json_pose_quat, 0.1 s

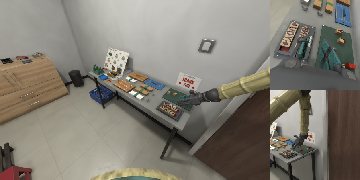R 699 -392 81, 49 53 -69, 73 -68 0, 41. Base. Camera 136 -3 640, 79 -2 -61, -2 -100 0
{"arm": {"position": [0.699, -0.392, 0.081], "rotation": [0.159, -0.842, -0.367, -0.363], "gripper": 0.041}, "base": [0.000, 0.000, 0.000]}

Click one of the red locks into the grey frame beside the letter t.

{"arm": {"position": [0.735, -0.431, 0.082], "rotation": [0.151, -0.847, -0.364, -0.357]}}
